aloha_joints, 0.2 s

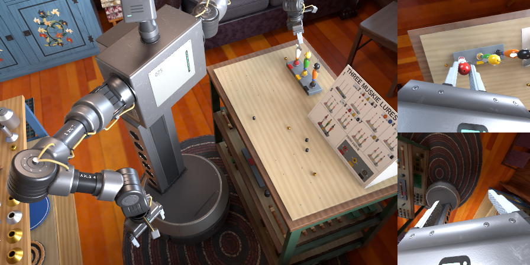R joints -41 123 21 131 -56 3 149, 365 -430 241, 0 0 -100, 0 -100 0, 110. L joints 80 110 -93 103 -63 -7 -62, 260 722 203, 23 16 -96, 58 -81 0, 25. Torso joints 808. Base. Camera 857 -604 1355, -44 41 -80, 76 64 -9
[1.394, 1.914, -1.619, 1.796, -1.099, -0.126, -1.085, 0.23, -0.714, 2.139, 0.359, 2.286, -0.975, 0.052, 2.603, 1.00, 0.808, 0.000, 0.000, 0.000]

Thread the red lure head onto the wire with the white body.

[1.381, 1.899, -1.695, 1.782, -1.010, -0.138, -1.092, 0.20, -0.715, 2.139, 0.359, 2.285, -0.975, 0.052, 2.603, 1.00, 0.808, 0.000, 0.000, 0.000]
